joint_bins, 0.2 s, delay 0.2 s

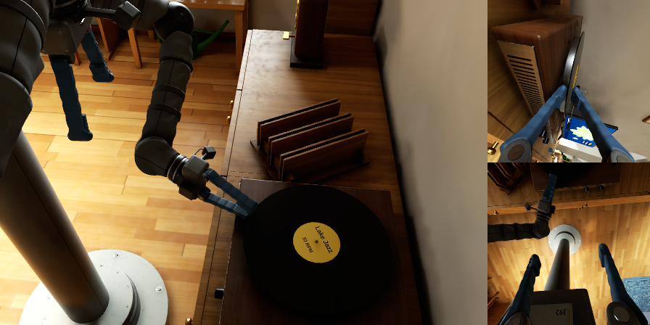R joints 107 33 -71 126 -108 129 -133, 327 -94 418, 0 0 -100, 9 -100 0, 124. L joints 62 22 -115 103 -9 -82 46, 569 -40 98, 91 -38 -20, 18 -8 98, 11. Camera 618 -581 850, -7 67 -74, 99 11 0

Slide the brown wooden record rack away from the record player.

128 128 128 128 128 128 128 255 143 135 129 146 163 122 101 93
